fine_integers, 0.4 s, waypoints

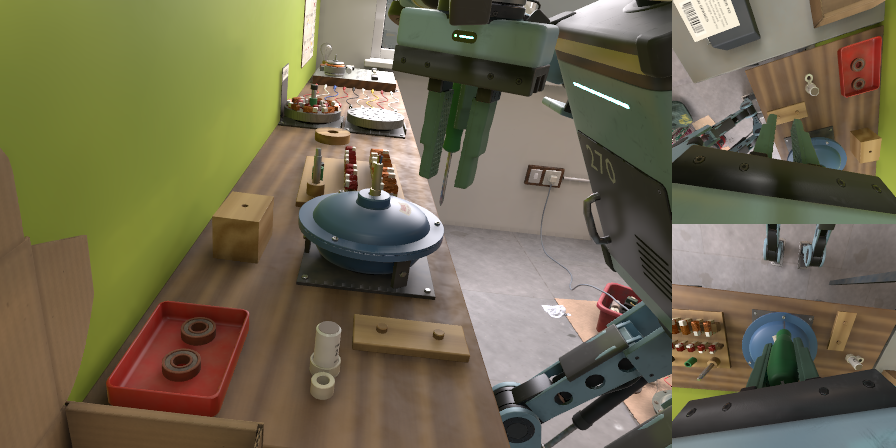R 340 -34 241, -1 1 -100, -33 94 1, 27. L 399 267 259, 1 -1 -100, 87 -50 1, 22. Base. Camera 484 689 387, 1 -91 -42, -99 -5 9
34020,-3383,24112,5233,-30937,-113,2685,39896,26748,25865,27096,15653,99,2169,0,0,0

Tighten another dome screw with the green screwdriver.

34020,-3383,23312,4973,-30965,-74,0,39956,26729,25809,27088,15658,36,2169,-76,-42,-3
